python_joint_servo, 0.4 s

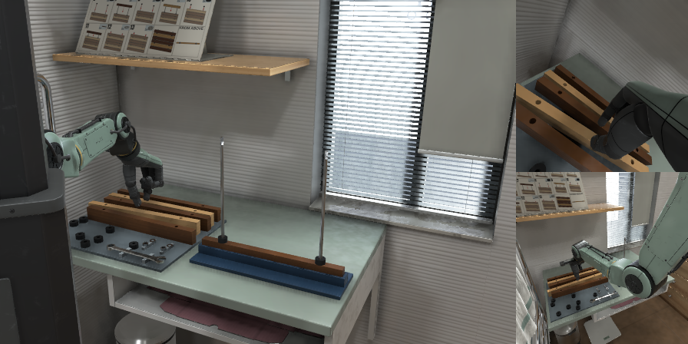R joints 29 14 78 -11 -57 17, 599 -306 828, -1 -1 -100, 72 -69 0, 10, tips 20 36 149, 21 77 150, 8 53 90, -14 48 80. Torso joints 751. Base. Camera -745 -152 1342, 89 -33 -31, -34 -94 1
arm.servo_j([0.508, 0.247, 1.366, -0.192, -0.992, 0.305])
arm.gripper.move(0.010)
arm.move_thumb(0.020, 0.036, 0.149)
arm.move_index(0.021, 0.077, 0.150)
arm.move_middle(0.008, 0.053, 0.090)
arm.move_ring(-0.014, 0.048, 0.080)
torso.move(0.751)
base.move(0.000, 0.000, 0.000)

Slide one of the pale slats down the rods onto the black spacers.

arm.servo_j([0.505, 0.249, 1.360, -0.184, -0.984, 0.305])
arm.move_middle(0.008, 0.052, 0.089)
